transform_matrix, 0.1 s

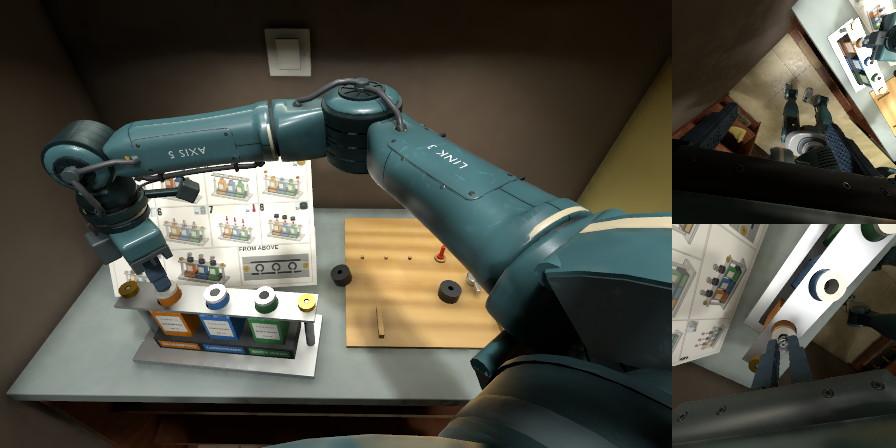R 502 -2 172, 0 0 -100, -98 -19 0, 13. L 331 253 542, 0 0 -100, 0 -100 0, 110. Base. Head -35 41. Camera 98 -48 550, 61 -43 -66, -58 -82 0
right matrix: 0.192 -0.981 0.000 0.502 -0.981 -0.192 0.005 -0.002 -0.005 -0.001 -1.000 0.172; gripper: 0.013
left matrix: 1.000 0.001 0.000 0.331 0.001 -1.000 0.000 0.253 0.000 0.000 -1.000 0.542; gripper: 0.110
base: 0.000 0.000 0.000
head: -0.614 0.721

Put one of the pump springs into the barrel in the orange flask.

right matrix: 0.192 -0.981 0.000 0.502 -0.981 -0.192 0.004 -0.002 -0.004 -0.001 -1.000 0.170; gripper: 0.009
head: -0.611 0.720
